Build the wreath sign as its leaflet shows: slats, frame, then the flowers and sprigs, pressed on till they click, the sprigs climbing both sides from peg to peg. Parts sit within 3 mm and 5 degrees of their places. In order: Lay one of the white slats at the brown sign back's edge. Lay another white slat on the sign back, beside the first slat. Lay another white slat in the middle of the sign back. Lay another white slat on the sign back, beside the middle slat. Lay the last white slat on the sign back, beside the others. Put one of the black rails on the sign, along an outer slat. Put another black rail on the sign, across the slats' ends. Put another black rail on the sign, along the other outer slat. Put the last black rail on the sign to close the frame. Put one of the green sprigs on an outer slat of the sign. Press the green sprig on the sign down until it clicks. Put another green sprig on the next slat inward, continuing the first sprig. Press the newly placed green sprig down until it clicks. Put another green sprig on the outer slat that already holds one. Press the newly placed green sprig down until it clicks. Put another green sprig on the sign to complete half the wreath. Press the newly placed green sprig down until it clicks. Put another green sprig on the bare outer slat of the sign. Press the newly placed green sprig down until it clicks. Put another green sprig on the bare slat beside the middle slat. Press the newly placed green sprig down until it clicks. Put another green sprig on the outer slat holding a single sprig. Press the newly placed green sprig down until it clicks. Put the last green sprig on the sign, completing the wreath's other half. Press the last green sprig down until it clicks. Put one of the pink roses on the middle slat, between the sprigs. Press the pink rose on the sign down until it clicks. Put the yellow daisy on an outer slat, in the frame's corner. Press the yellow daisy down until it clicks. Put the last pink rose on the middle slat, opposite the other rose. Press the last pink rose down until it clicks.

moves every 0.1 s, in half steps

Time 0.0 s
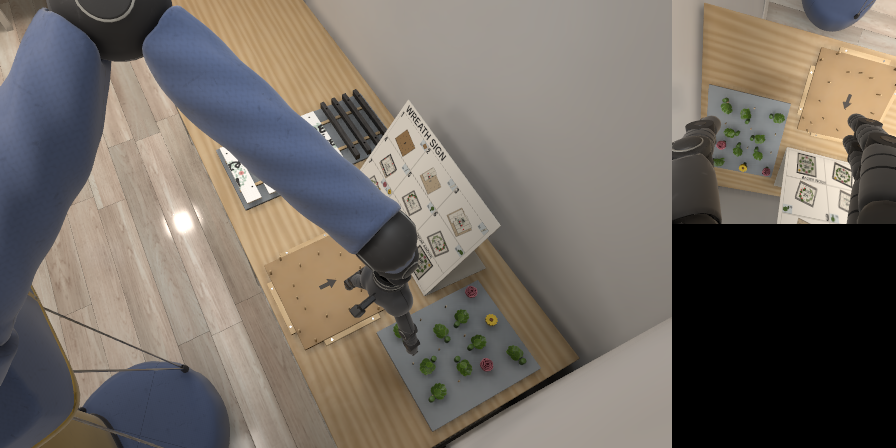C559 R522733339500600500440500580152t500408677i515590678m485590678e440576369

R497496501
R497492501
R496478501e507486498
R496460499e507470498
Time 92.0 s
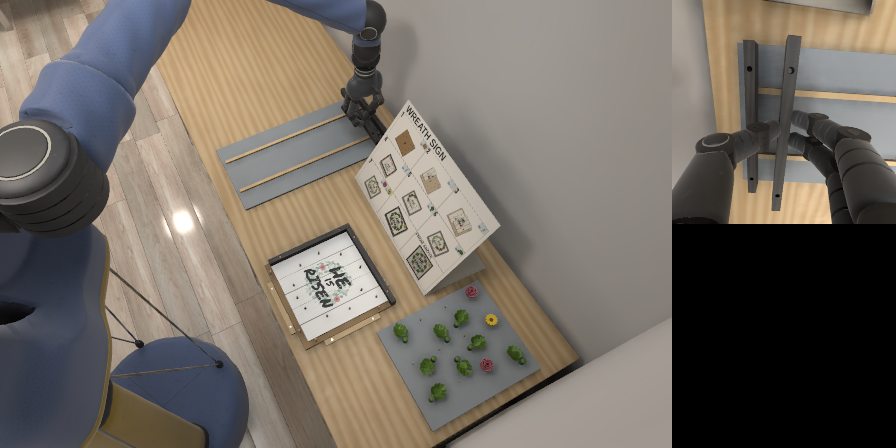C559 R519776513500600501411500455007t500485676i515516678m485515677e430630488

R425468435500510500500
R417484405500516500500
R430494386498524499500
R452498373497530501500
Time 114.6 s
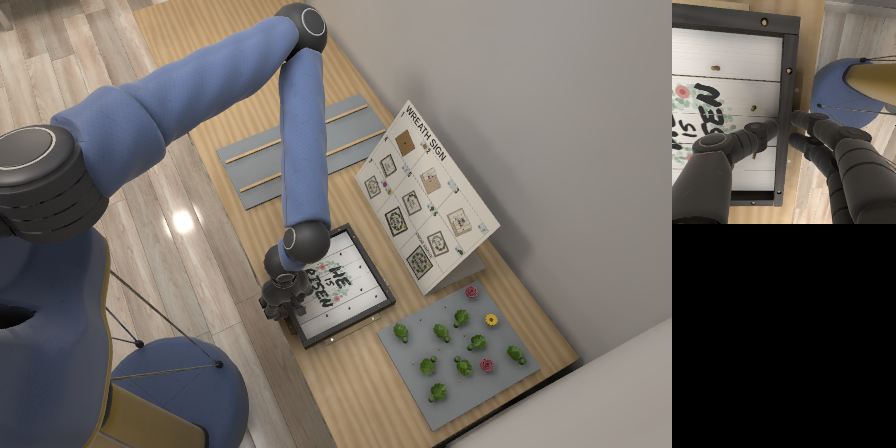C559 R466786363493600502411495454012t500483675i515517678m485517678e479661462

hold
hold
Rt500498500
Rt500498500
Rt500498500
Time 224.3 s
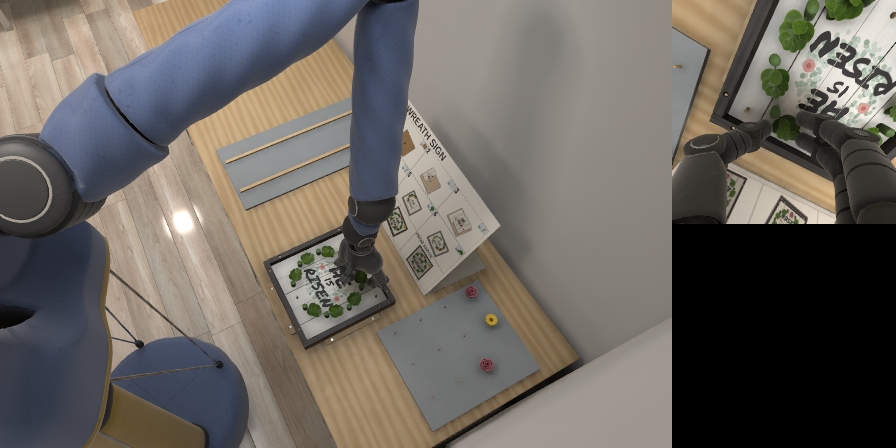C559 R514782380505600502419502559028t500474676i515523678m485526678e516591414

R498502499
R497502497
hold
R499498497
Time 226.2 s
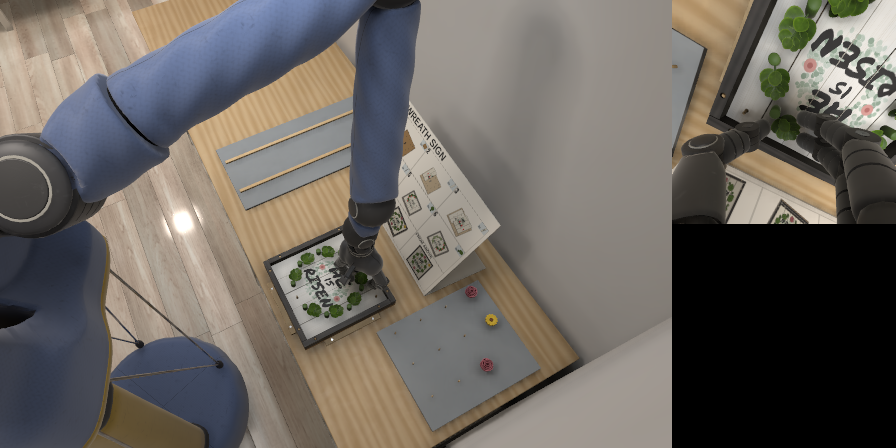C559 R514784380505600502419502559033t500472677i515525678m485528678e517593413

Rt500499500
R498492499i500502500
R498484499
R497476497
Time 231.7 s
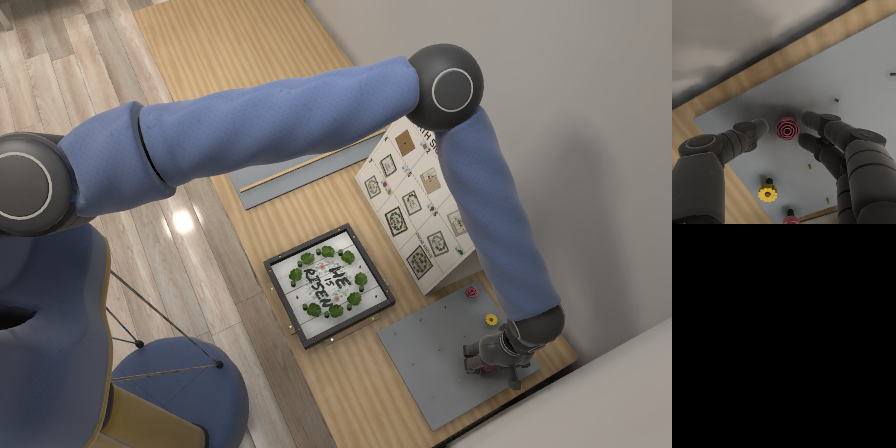C559 R588786324500600500400500506038t500469677i515530678m485530678e533620381

hold
R498496499
Rt500505500i500496500m500495500
Rt500512500i500488500m500488500
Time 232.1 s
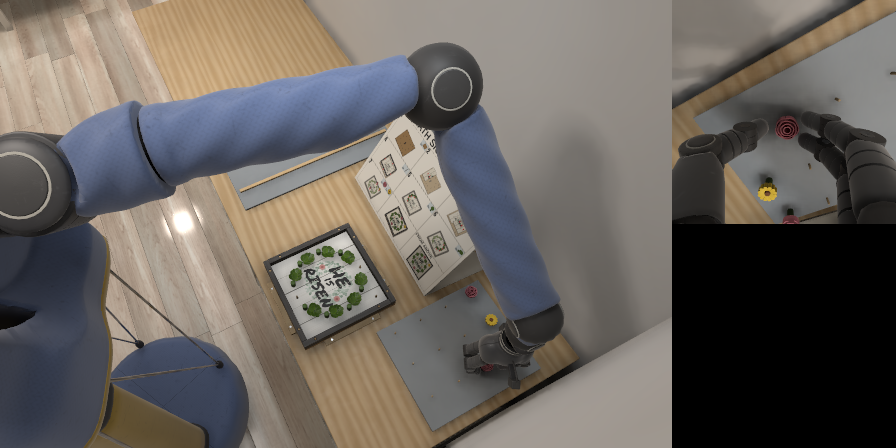C559 R587785325500600500400500506037t500470677i515529678m485529678e533620382

Rt500512500i500488500m500488500
Ri500492500m500493500
Rt500503499i500498499m500498499
Rt500506496i500496497m500495497
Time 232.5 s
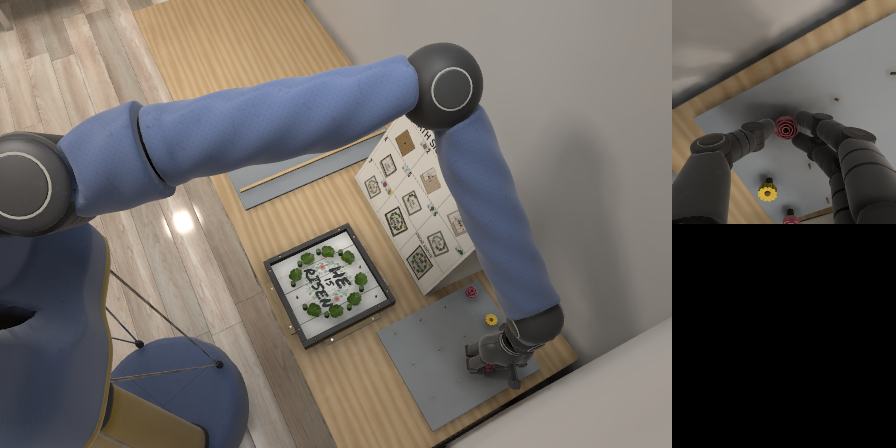C559 R588785324500600500400500506021t500478677i515522679m485521679e533620382

Rt500509496i500493497m500493497
hold
Rt500509497m500493498
Ri500493498
hold
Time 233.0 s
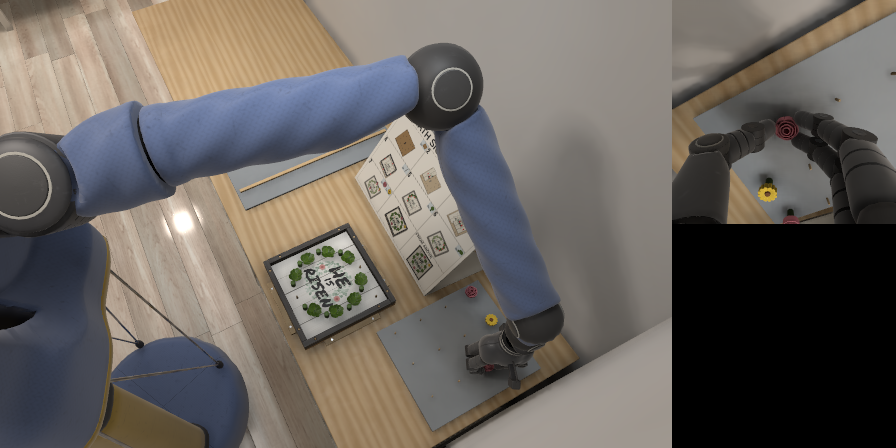C559 R588785324500600500400500506019t500479676i515521678m485520678e533620382

R498496499
R498490499
R496480499
R494462500
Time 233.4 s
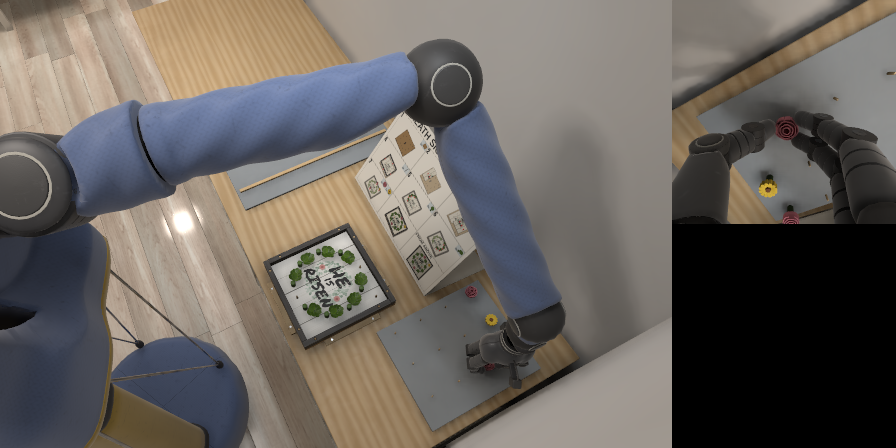C559 R587783325500600500400500506019t500479676i515521678m485520678e533619383

R483448505
R446454519
R406472537500498500500
R382486545
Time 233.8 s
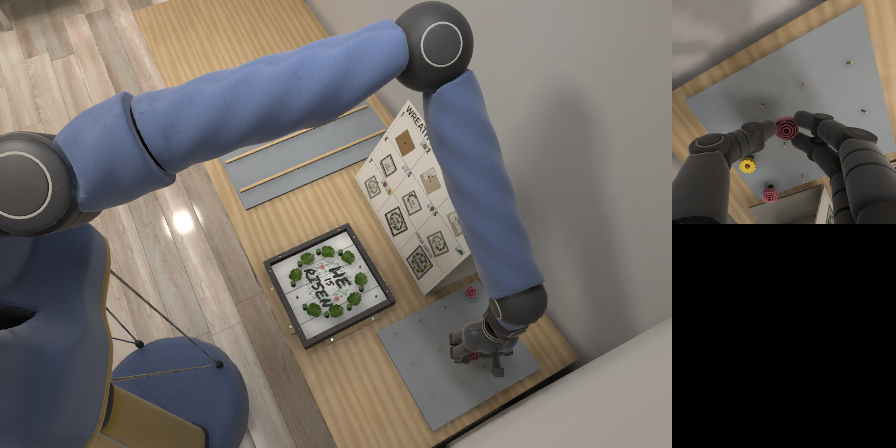C559 R574775330501600500400501505019t500479676i515521678m485520678e529612392

R374494549500500500500
R372498550e479466541
R372500550500500500500e480464533
R373500548e480468531
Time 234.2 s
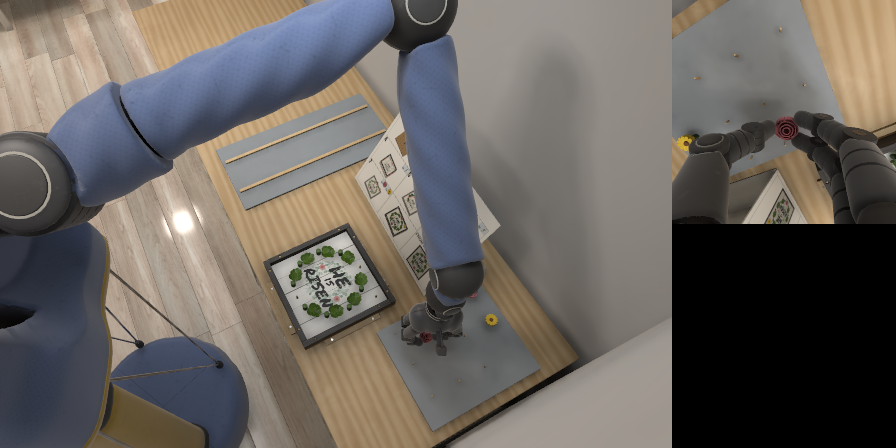C559 R548775340503600500400503506019t500479676i515521678m485520678e524603403

R373498548500500500500e480478531
R373496548500500500500
R373498548500500500500
R373498548500500500500
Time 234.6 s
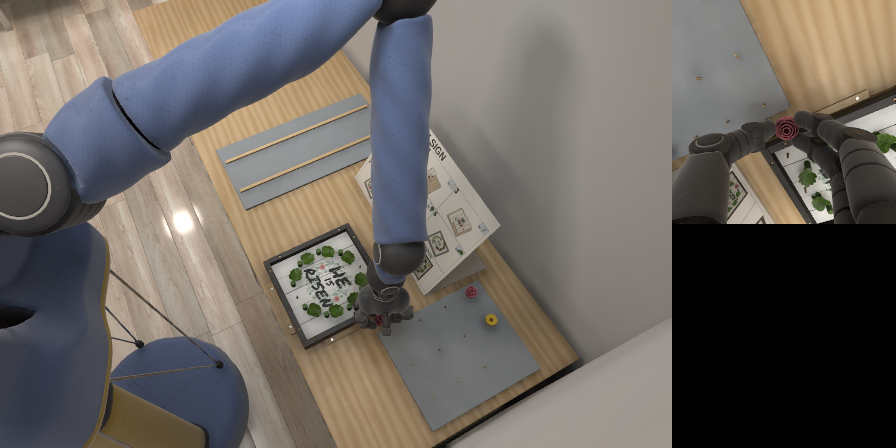C559 R521775351504600500400504505019t500479676i515521678m485520678e519597410

R373498548500500500500
R373498548500500500500
R373498548500500500500
R376498545500500500500
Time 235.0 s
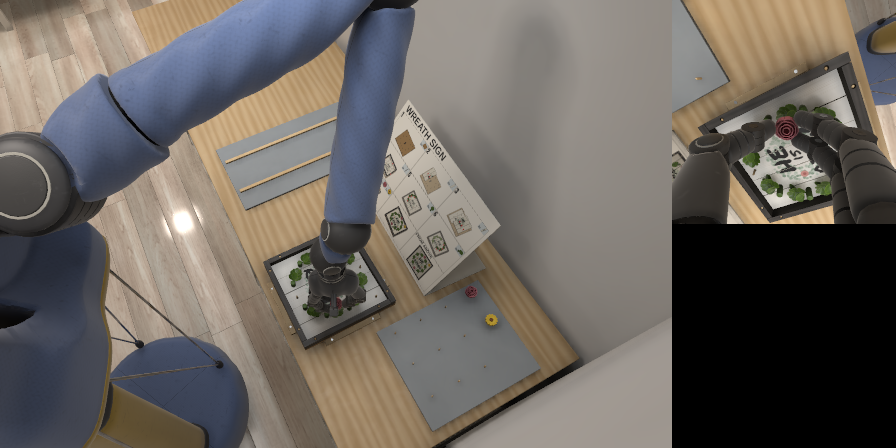C559 R495775361505600500400505505019t500479676i515521678m485520678e517596414

R383498543e500506506
R397498538500500500500
R415500531
R442510520500500500500
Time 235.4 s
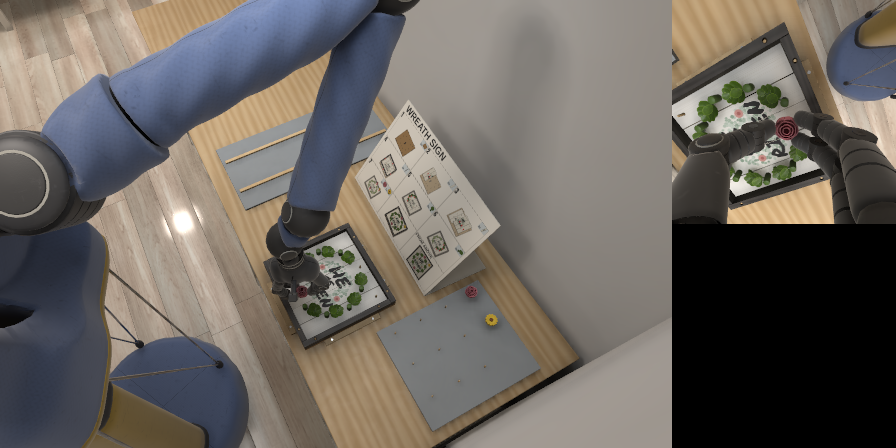C559 R475776369506600500400506505019t500479676i515521678m485520678e517598416

R466518511
R486514504
hold
hold
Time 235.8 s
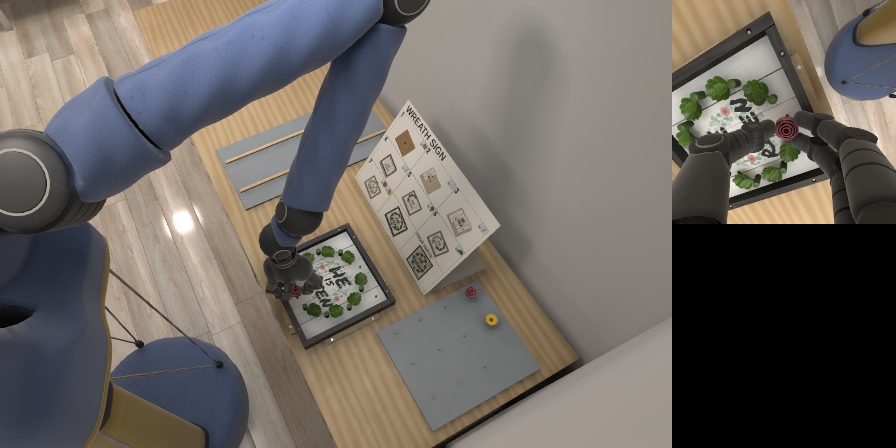C559 R472778370506600500400506505019t500479676i515521678m485520678e518602415

hold
R497502497
R498506495
R499506496501500498500
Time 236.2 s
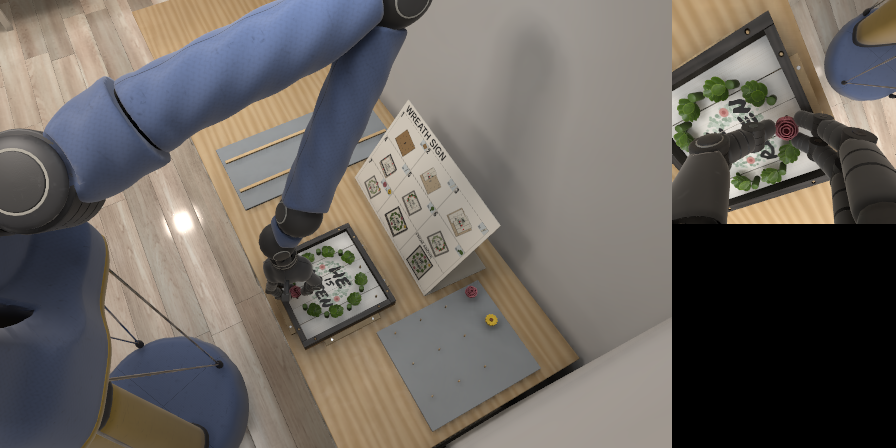C559 R472779370506600500400506505019t500479676i515521678m485520678e519603414

R499506497
R497506497
R497506497
R499508497
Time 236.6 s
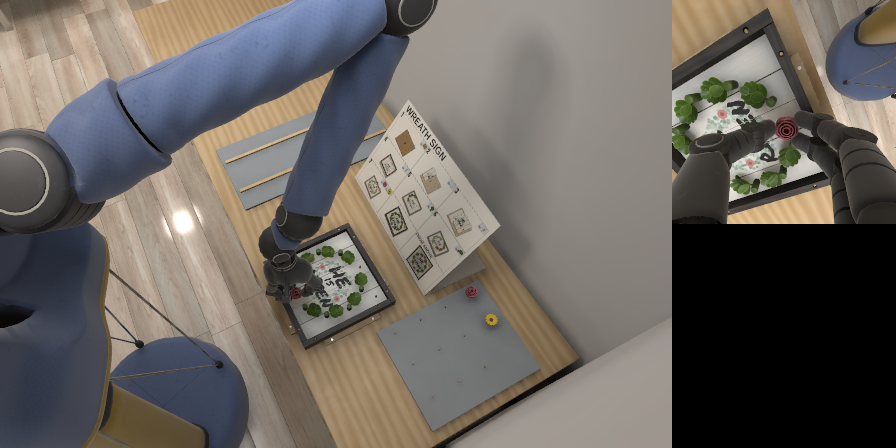C559 R472781370507600500400507505019t500479676i515521678m485520678e520605413

R498508499
R499504497
hold
hold
hold
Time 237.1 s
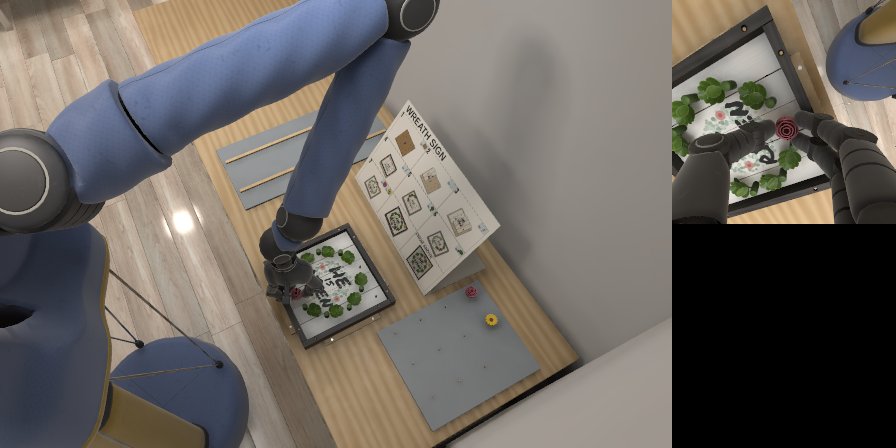C559 R472782370506600500400506505019t500479676i515521678m485520678e521606412

Rt500504499i500496499m500496499
Rt500501500i500499500m500499500
Rt500498500i500502500m500502500
Rt500497500i500503500m500503500
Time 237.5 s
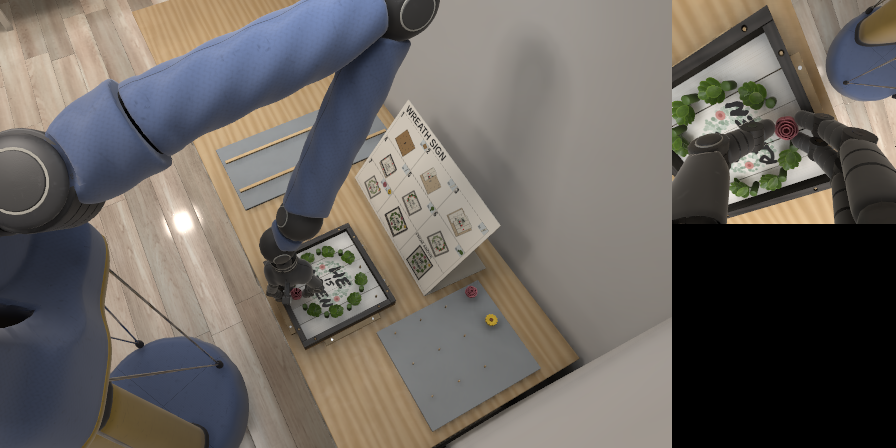C559 R472782370506600500400506505023t500477676i515522678m485522678e520606412

Rt500497500i500504500m500503500
Ri500503500
Ri500503500
hold
R496494499
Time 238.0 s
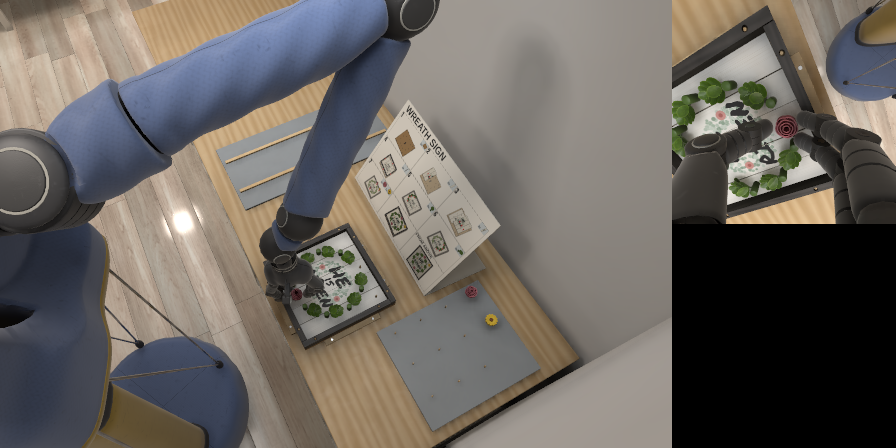C559 R473782370507600500400507505027t500475677i515524677m485524678e520606412

R496486499i500503501
R499480497i500501501m500501500
R499478497t500499500
R498484499i500499500
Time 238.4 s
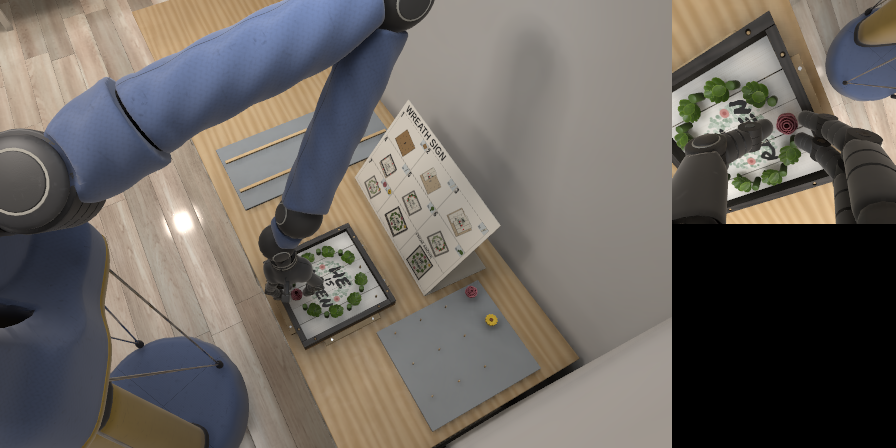C559 R472779370507600500400507505029t500475677i515527678m485525678e519603414

Rt500499500
R499496497t500499500
hold
hold
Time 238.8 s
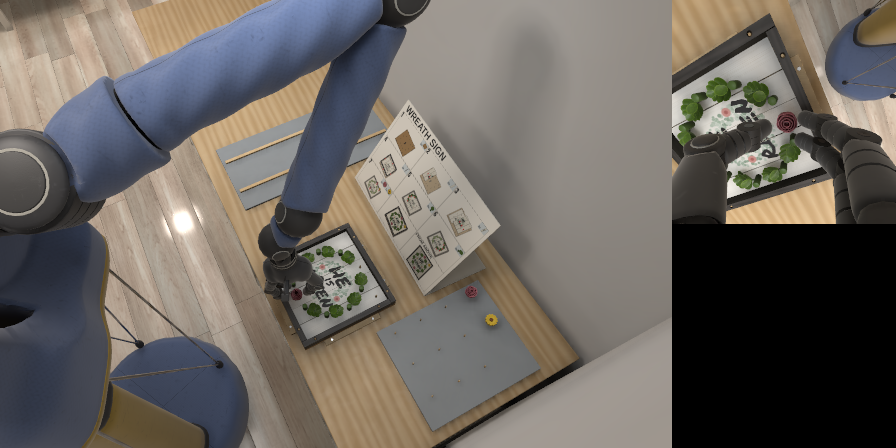C559 R472778370506600500400506505030t500473677i515526678m485525678e518602415

R481498500501500504500
R464498500499500508500
R462500499499500508500
R471502498500500506500
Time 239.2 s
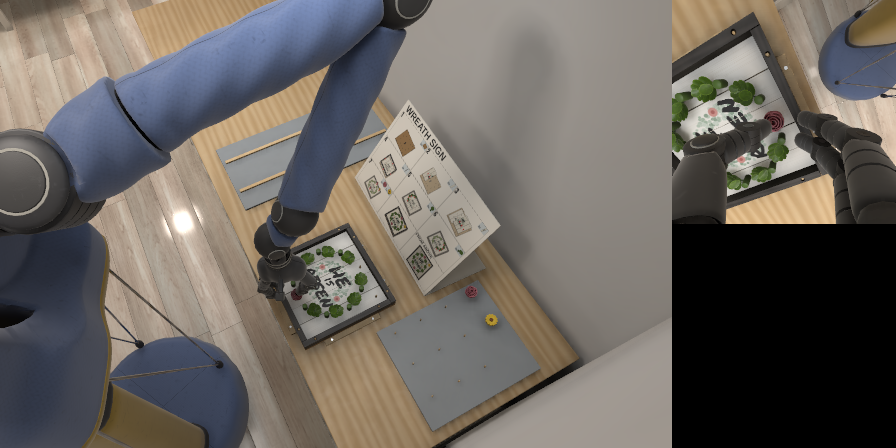C559 R467778370502600500400502505030t500473677i515526678m485525678e519603414

R482506498501500504500
R492510497
R499514497
R499518497
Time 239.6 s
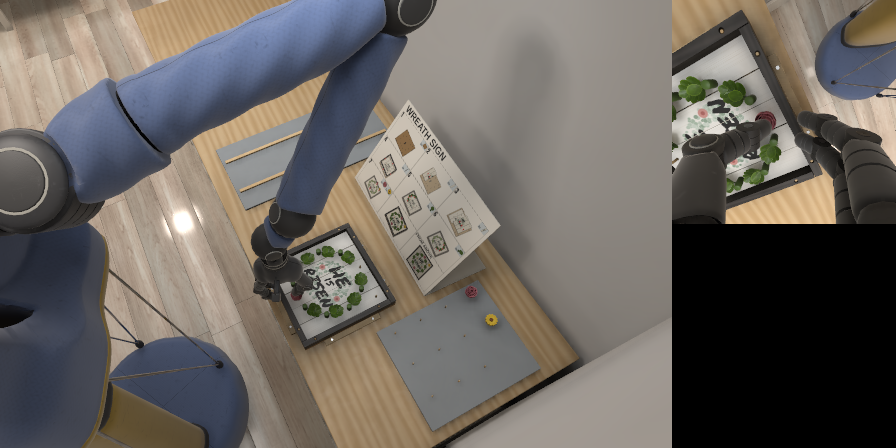C559 R465779370501600500400501505030t500473676i515526678m485525678e520605413

hold
hold
R510498495t500495502i500504500m500504500
R530484494t500494502
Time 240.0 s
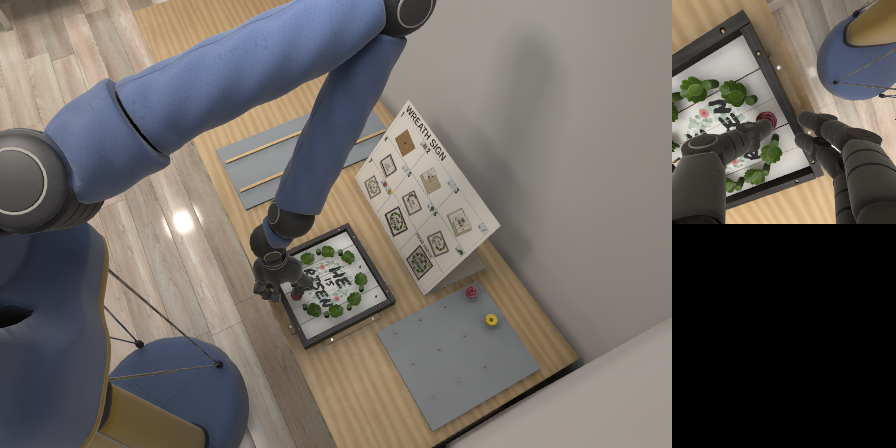C559 R466779370502600500400502505030t500473676i515526678m485526678e520605414

R570484489t500493502i500503500m500504500e484452509
R603490484t500498500
R624494478
R631496478t500501500
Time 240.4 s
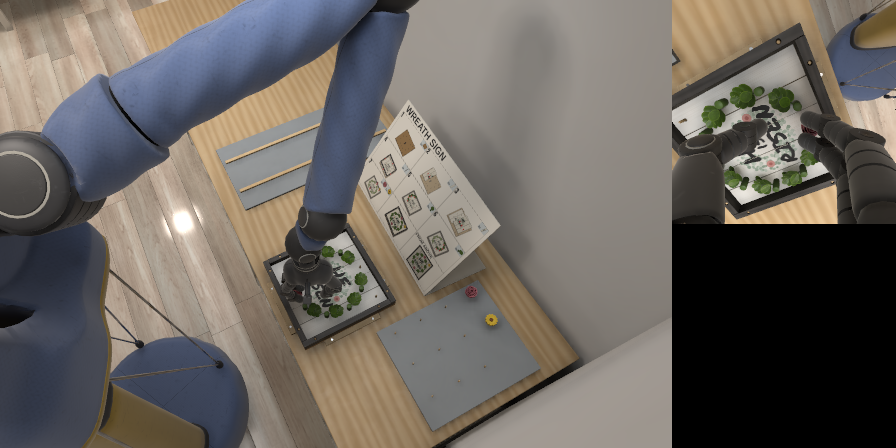C559 R486778367500600500400500505039t500468677i515529678m485529678e516596416

R633498479t500501500
R633498479
R633498479
R631498478e514506479
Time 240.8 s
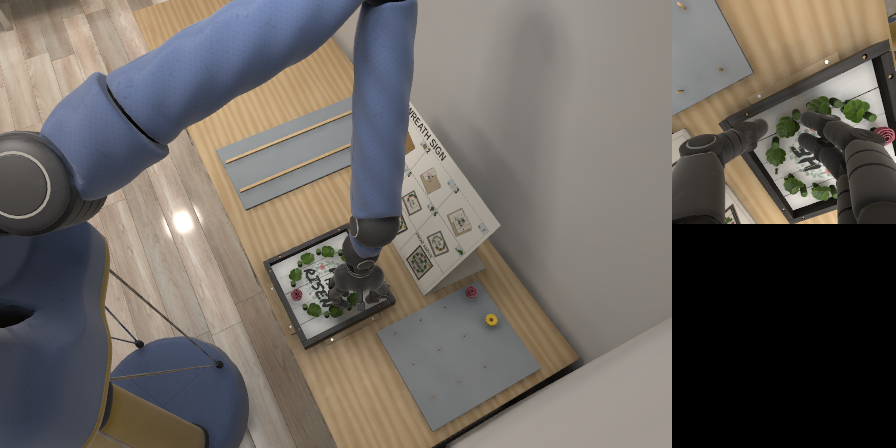C559 R514778363500600500400500505038t500469677i515529678m485530678e516594416

R631498478
R631496478
R633496479
R631498478
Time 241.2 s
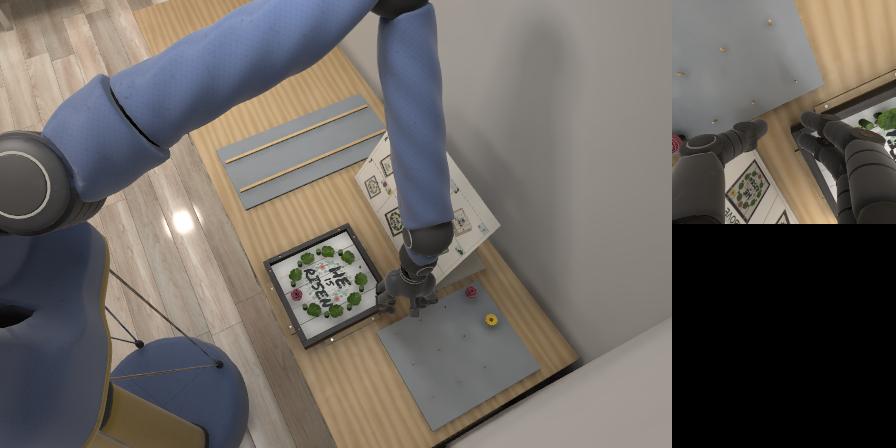C559 R542777359499600500400499505038t500469677i515529678m485530678e519597411

R631498478
R630498480
R629496478
R626496479
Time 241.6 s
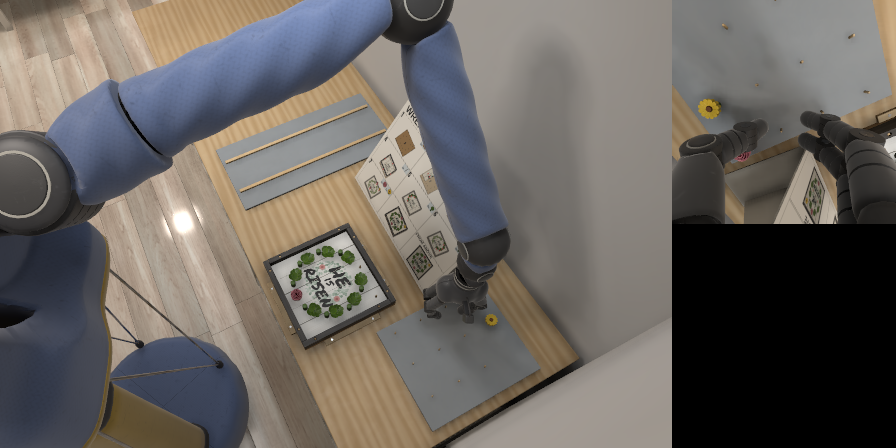C559 R570778355499600500400499505038t500469677i515529678m485530678e524603404

R612498483
R595502485
R572504487
R552506491
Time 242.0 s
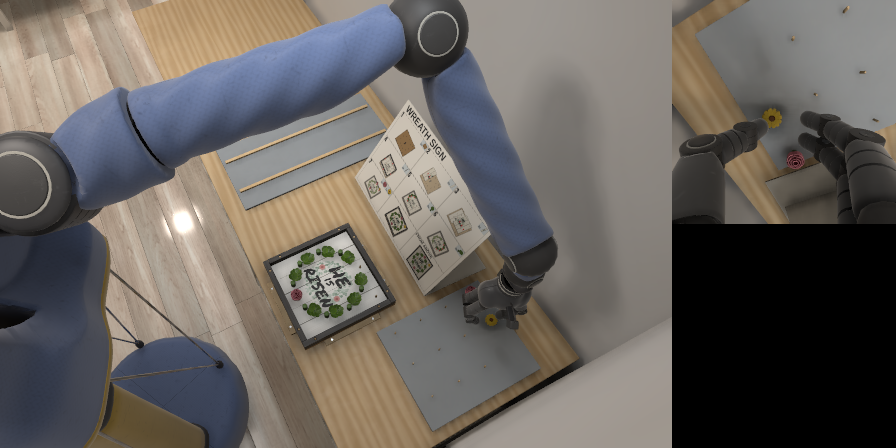C559 R591778353499600500400499505038t500469677i515529678m485530678e528609395

R526502492
R508498496
hold
hold
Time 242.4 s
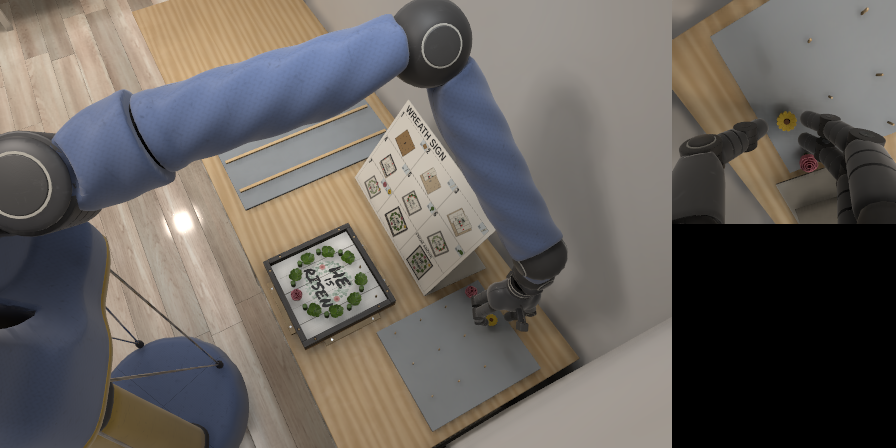C559 R595779352500600500400500505038t500469677i515529678m485530678e529611393

hold
R497514497
R497530497
R498532495
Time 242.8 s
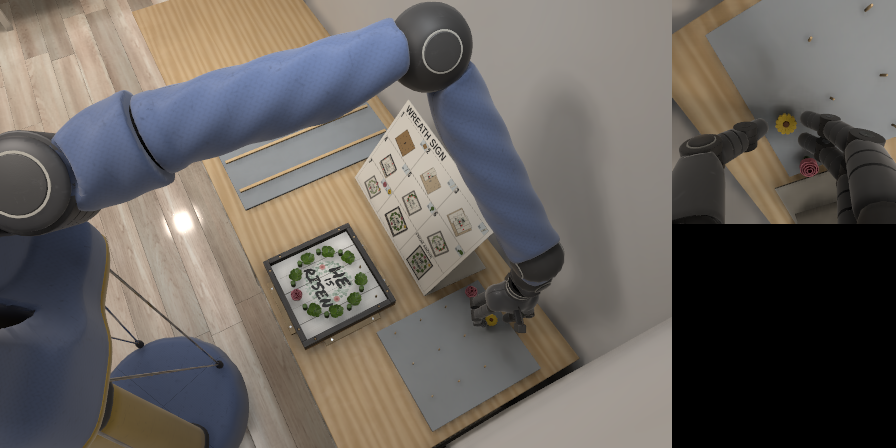C559 R595782351500600500400500505038t500469677i515529678m485530678e530613392

R500520500
R498508499500502500500
hold
hold
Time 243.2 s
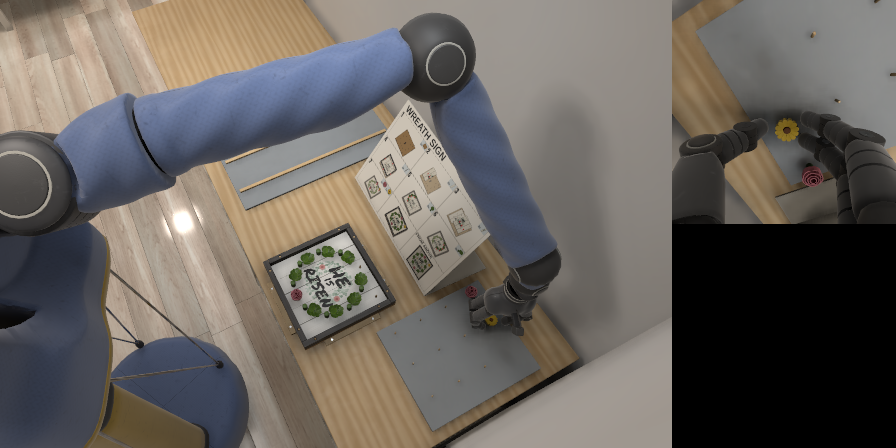C559 R595786352500600500400500506038t500469677i515529678m485530678e531615390

hold
Rt500506500i500495500m500495500
R499498497t500513500i500487500m500487500
Rt500513500i500487500m500487500
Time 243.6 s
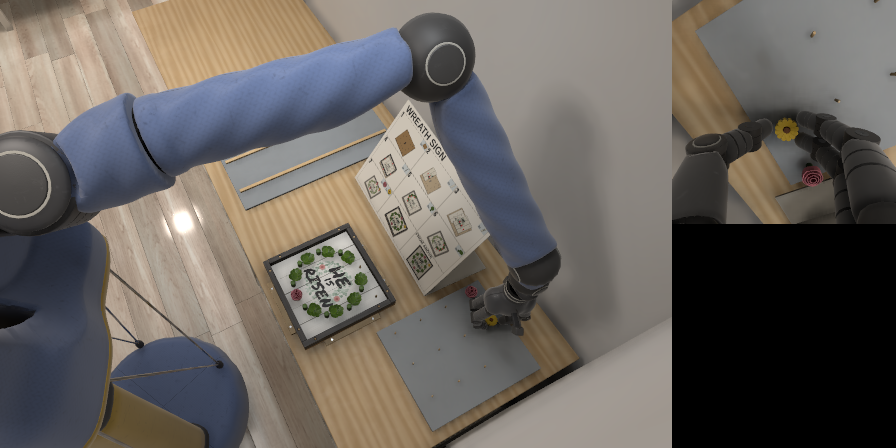C559 R595786352500600500400500506023t500477677i515522679m485522679e531615390

Rt500503499i500498499m500498499
Rt500505497i500497498m500497498
Rt500509496i500495497m500494497
Rt500510496i500493497m500492497
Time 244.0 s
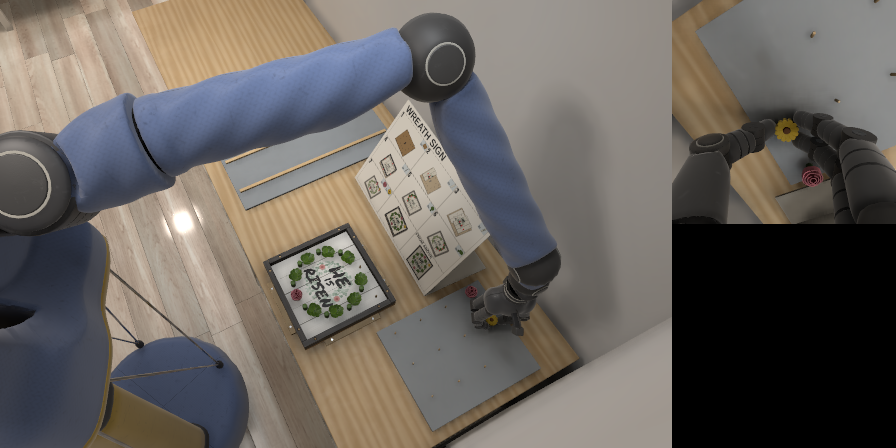C559 R595786352500600500400500506019t500479676i515521678m485521678e531615390

Rt500509497i500493498
hold
Rm500492498
hold
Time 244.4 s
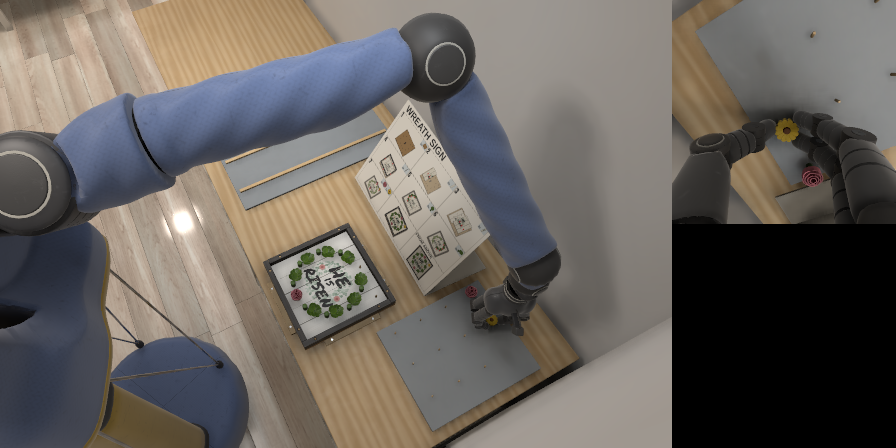C559 R595786352500600500400500506019t500480676i515520678m485521678e531615390

hold
R498490499
R498480499
R496464499
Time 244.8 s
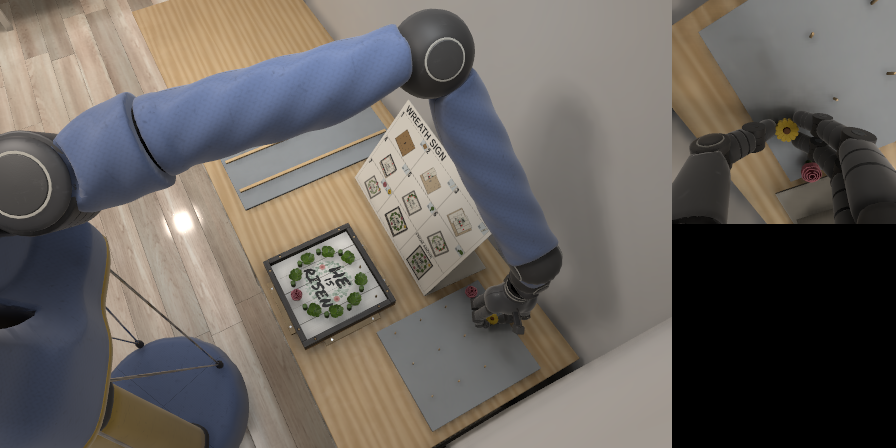C559 R595783352500600500400500506019t500480676i515520678m485521678e530614391

R487450500
R452454510
R412468520501498498500e480462538
R386484528
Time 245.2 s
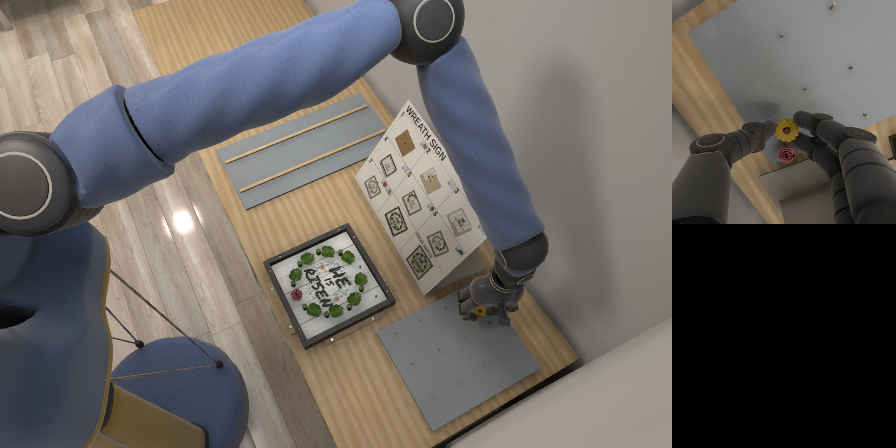C559 R583776355501600500400501505019t500480676i515520678m485521678e526605399

R377492531499500497500
R377498531
R377498531500500500500
R375500530500500500500
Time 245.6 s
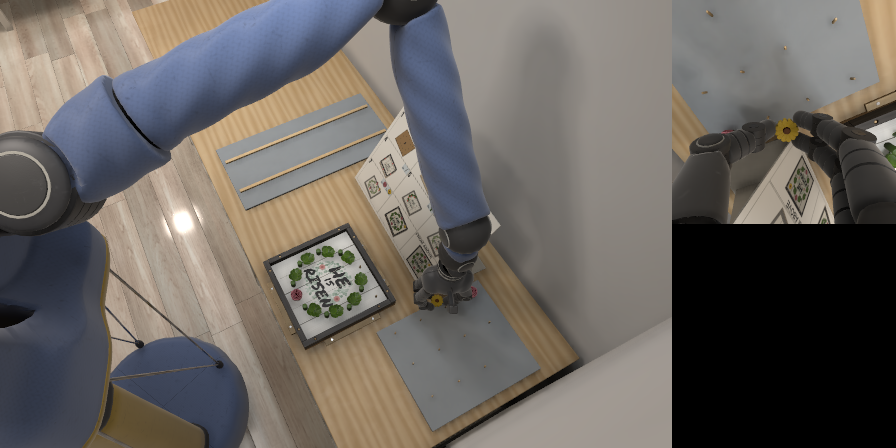C559 R557776361503600500400503506019t500480676i515520678m485521678e520597410

R375498528499500497500
R381498530
R389496526500500500500e485484518
R403498521500500500500
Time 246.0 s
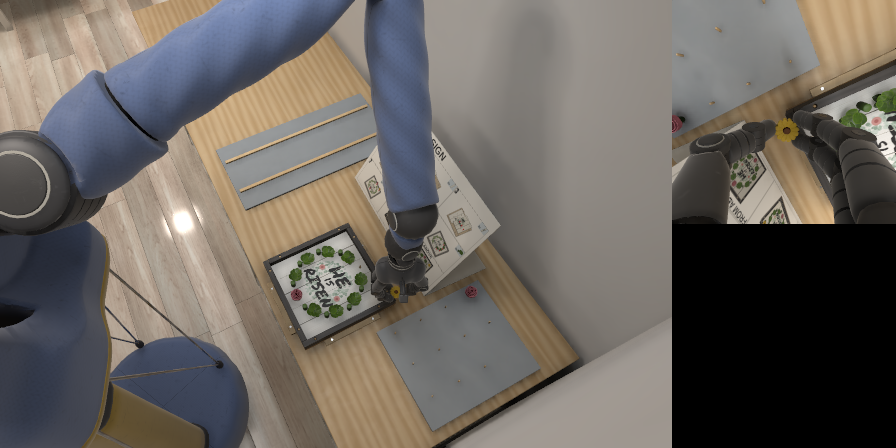C559 R533776368505600500400505506019t500480676i515520678m485521678e514592417

R421500519
R447510511
R471518504500500500500
R489514500
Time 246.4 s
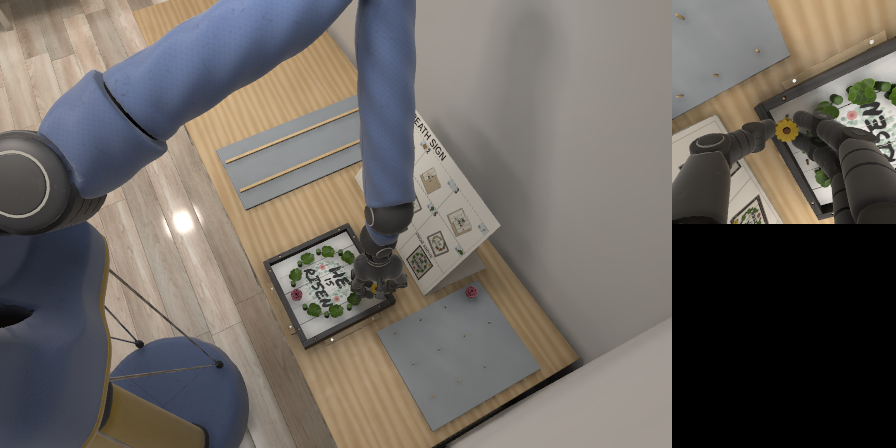C559 R523778370506600499400506505019t500480676i515520678m485521678e514593418

hold
hold
hold
hold
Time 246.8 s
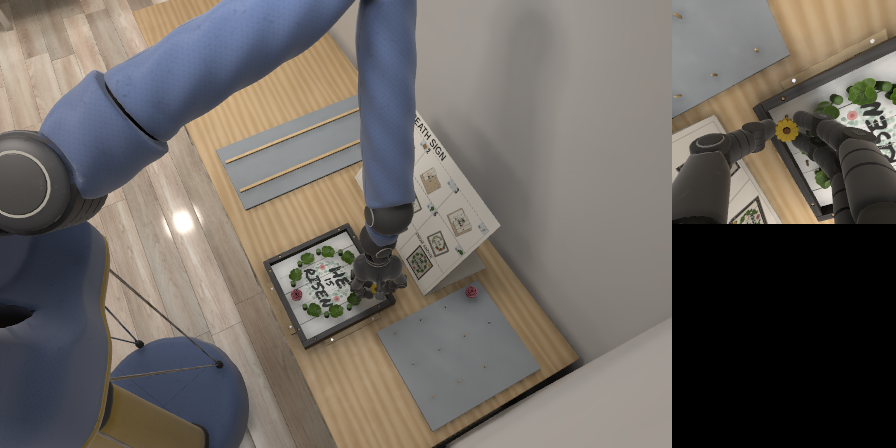C559 R523779370506600499400506505019t500480676i515520678m485521678e514593418

hold
R498498495
hold
hold
R498496499
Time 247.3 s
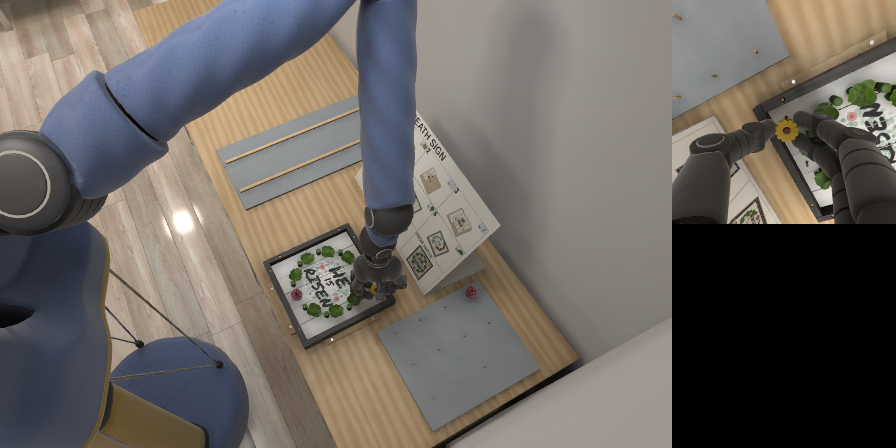C559 R523779370506600499400506505019t500480676i515520678m485521678e514593418

hold
hold
R501500496
R504504495499500502500
R502506494
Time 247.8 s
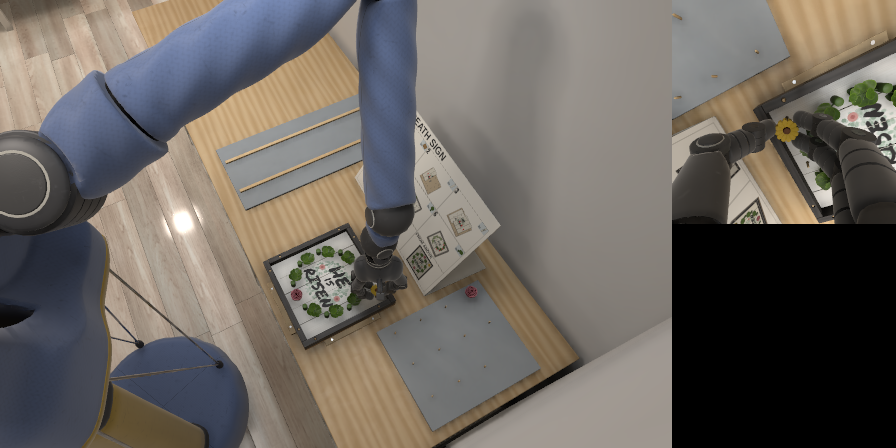C559 R524779370505600499400505505019t500480676i515520678m485521678e514594418

R499506496
R499506497
R498506499
R498506499
